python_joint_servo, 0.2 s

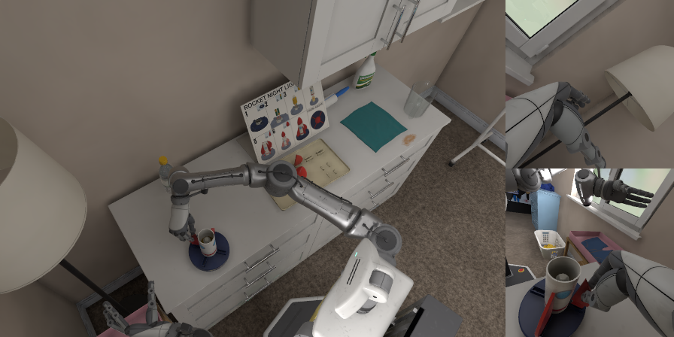R joints 100 16 -74 48 140 -86 -55, 621 132 114, -27 -5 -96, -39 92 6, 0, tips 17 41 134, 18 56 136, 7 48 67, -11 47 60. L joints 14 127 -33 143 -14 -65 -135, 545 406 320, 94 -35 5, -34 -94 -3, 104, tips 9 10 133, 25 -112 135, 7 -113 135, -11 -113 131. Torso joints 556. Base. Camera 139 393 1333, 35 -43 -83, -76 -65 2
right.servo_j([1.754, 0.274, -1.290, 0.842, 2.447, -1.497, -0.963])
right.gripper.move(0.000)
right.move_thumb(0.017, 0.041, 0.134)
right.move_index(0.018, 0.056, 0.136)
right.move_middle(0.007, 0.048, 0.067)
right.move_ring(-0.011, 0.047, 0.060)
left.servo_j([0.241, 2.209, -0.581, 2.496, -0.252, -1.137, -2.357])
left.gripper.move(0.104)
left.move_thumb(0.009, 0.010, 0.133)
left.move_index(0.025, -0.112, 0.135)
left.move_middle(0.007, -0.113, 0.135)
left.move_ring(-0.011, -0.113, 0.131)
torso.move(0.556)
base.move(0.000, 0.000, 0.000)

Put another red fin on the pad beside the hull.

right.servo_j([1.745, 0.275, -1.288, 0.847, 2.447, -1.493, -0.966])
right.move_thumb(0.021, 0.074, 0.118)
right.move_index(0.025, 0.023, 0.116)
right.move_middle(0.007, 0.048, 0.068)
left.servo_j([0.241, 2.209, -0.582, 2.496, -0.252, -1.137, -2.357])
